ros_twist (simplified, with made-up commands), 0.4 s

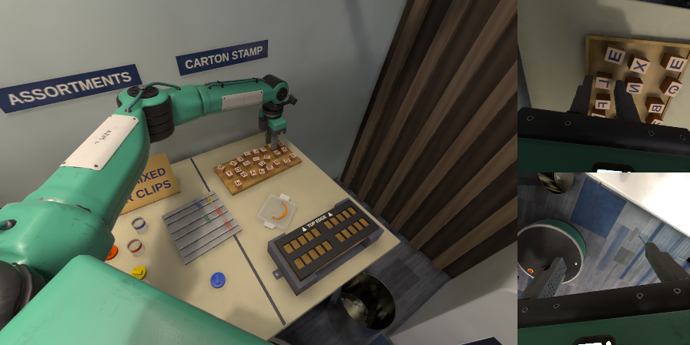R 346 -531 307, 0 0 -100, 0 -100 0, 110. L 762 231 38, 0 0 -100, -65 -76 0, 30. Base. Head 22 45. Camera 129 29 559, 65 26 -71, 37 -93 0

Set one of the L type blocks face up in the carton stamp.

right_twist: {linear: {x: 0.000, y: 0.000, z: 0.000}, angular: {x: 0.00, y: 0.00, z: 0.00}}
right_gripper: {position: 0.110}
left_twist: {linear: {x: -0.001, y: 0.000, z: -0.015}, angular: {x: 0.00, y: 0.00, z: 0.00}}
left_gripper: {position: 0.000}
cmd_vel: {linear: {x: 0.000, y: 0.000}, angular: {z: 0.000}}
head: {pan: 0.00, tilt: 0.00}
